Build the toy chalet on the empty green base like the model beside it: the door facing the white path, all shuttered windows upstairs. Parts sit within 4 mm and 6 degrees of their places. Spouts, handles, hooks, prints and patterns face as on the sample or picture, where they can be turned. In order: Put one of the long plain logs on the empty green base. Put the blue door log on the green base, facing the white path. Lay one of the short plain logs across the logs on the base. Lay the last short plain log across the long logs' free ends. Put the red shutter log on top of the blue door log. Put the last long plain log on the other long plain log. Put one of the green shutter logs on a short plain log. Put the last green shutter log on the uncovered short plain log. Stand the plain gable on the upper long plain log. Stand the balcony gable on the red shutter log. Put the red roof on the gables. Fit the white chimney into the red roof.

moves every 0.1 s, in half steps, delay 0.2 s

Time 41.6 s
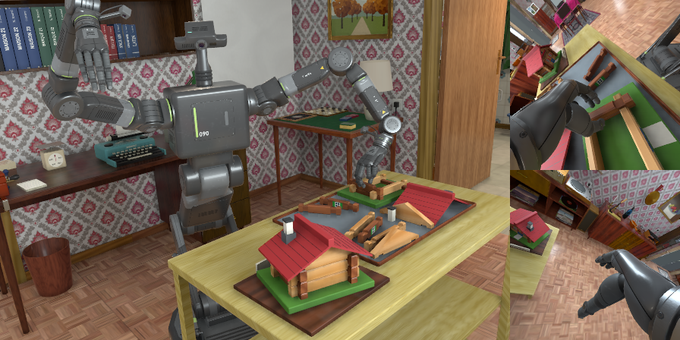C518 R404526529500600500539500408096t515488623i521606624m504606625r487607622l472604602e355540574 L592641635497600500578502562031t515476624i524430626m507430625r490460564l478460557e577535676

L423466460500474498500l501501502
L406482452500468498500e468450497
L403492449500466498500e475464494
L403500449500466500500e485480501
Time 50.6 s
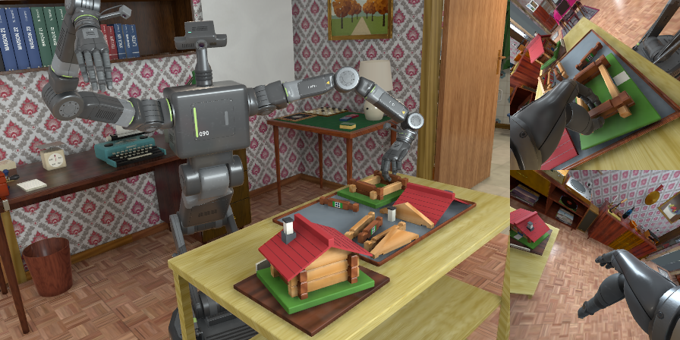C518 R404526529500600500539500408096t515488623i521606624m504606625r487607622l472604602e355540574 L620644655499600500578501563023t515474624i524436626m506435625r490457556l478458551e582553681

L496448501t500499500r500502504l501502503
L489434504500496500500l501501503
L471444510500482500500i500501500e478430526
L451466518500468502500r500500502l500500501e472426535
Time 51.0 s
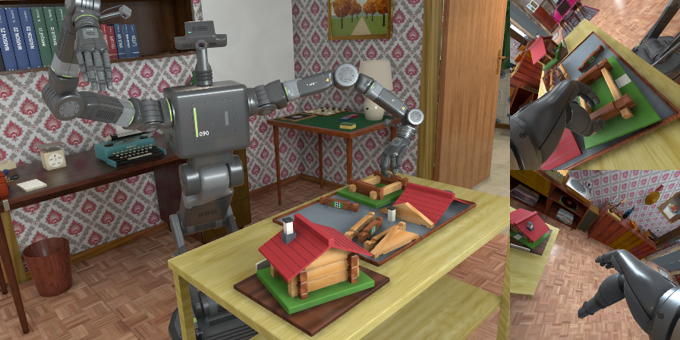C518 R404526529500600500539500408096t515488623i521606624m504606625r487607622l472604602e355540574 L620639655499600500578501563031t515476624i524430625m506430625r490461562l479461557e581548683

L440480519498462502500r500499502l500500501e467426538
L439486515498460502500
L442490510498460502500
L444492502500460502500
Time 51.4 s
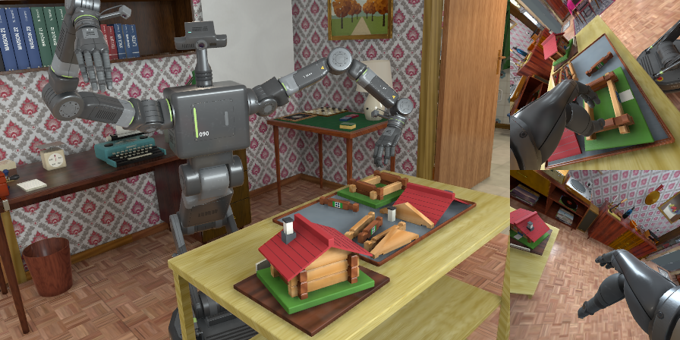C518 R404526529500600500539500408096t515488623i521606624m504606625r487607622l472604602e355540574 L612631658498600499565502576031t515476624i524431625m506430625r490460565l479462559e576533689

L451494491500462502500
L455494482498462502500
L459496470498462502500
L464498459498462500500
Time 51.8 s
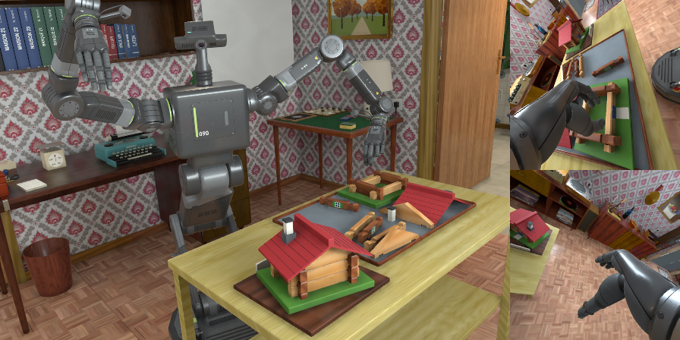C518 R404526529500600500539500408096t515488623i521606624m504606625r487607622l472604602e355540574 L600629658498600497541503591031t515476624i524431625m506430625r490460566l479461559e569523694

L471498444498462500500
L476498433498460500500
L481498420498462500500
L486500409496462499500
